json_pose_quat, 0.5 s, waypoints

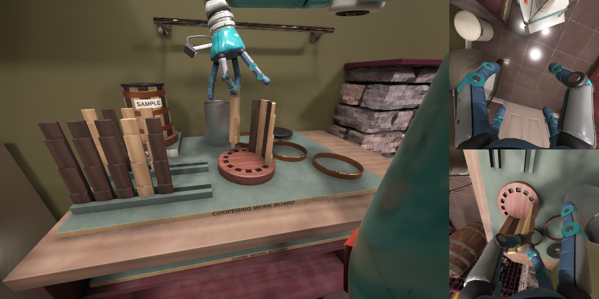R 412 -390 223, -24 -11 -97, 29 -96 3, 2, tips 0 -8 122, 78 0 121, 0 7 123, -81 0 120. L 314 359 282, 1 -1 -100, -89 -46 0, 102, tips 0 58 123, 58 0 123, 0 -58 123, -58 0 123. Base. Head -46 26. Camera 140 -66 255, 62 -65 -43, -72 -69 0
{"right": {"position": [0.412, -0.390, 0.223], "rotation": [0.035, 0.981, 0.144, -0.127], "gripper": 0.002, "thumb": [0.000, -0.008, 0.122], "index": [0.078, 0.000, 0.121], "middle": [0.000, 0.007, 0.123], "ring": [-0.081, 0.000, 0.120]}, "left": {"position": [0.314, 0.359, 0.282], "rotation": [0.003, 0.854, -0.520, 0.006], "gripper": 0.102, "thumb": [0.000, 0.058, 0.123], "index": [0.058, 0.000, 0.123], "middle": [0.000, -0.058, 0.123], "ring": [-0.058, 0.000, 0.123]}, "base": [0.000, 0.000, 0.000], "head": [-0.807, 0.449]}

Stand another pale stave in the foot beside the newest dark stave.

{"right": {"position": [0.399, -0.418, 0.216], "rotation": [0.062, 0.928, 0.349, -0.117], "gripper": 0.000, "thumb": [0.000, 0.012, 0.107], "middle": [0.000, -0.023, 0.098], "ring": [-0.085, 0.000, 0.117]}, "left": {"index": [0.058, 0.000, 0.124], "middle": [0.000, -0.058, 0.124], "ring": [-0.058, 0.000, 0.124]}}
